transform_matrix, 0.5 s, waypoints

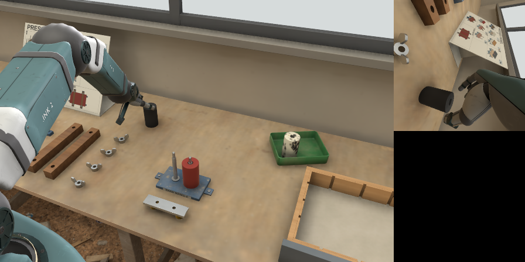R 793 276 99, 66 -29 -69, 41 91 0, 42, tips 15 8 124, 15 86 126, 6 44 74. Camera -24 -341 737, 71 36 -61, 44 -90 -2
matrix: -0.634 0.406 0.659 0.793 0.279 0.914 -0.295 0.276 -0.722 -0.003 -0.692 0.099; gripper: 0.042; thumb: 0.015 0.008 0.124; index: 0.015 0.086 0.126; middle: 0.006 0.044 0.074

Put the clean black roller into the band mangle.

matrix: -0.632 0.408 0.659 0.797 0.280 0.913 -0.296 0.274 -0.723 -0.003 -0.691 0.084; gripper: 0.036; thumb: 0.015 0.013 0.124; index: 0.015 0.083 0.126
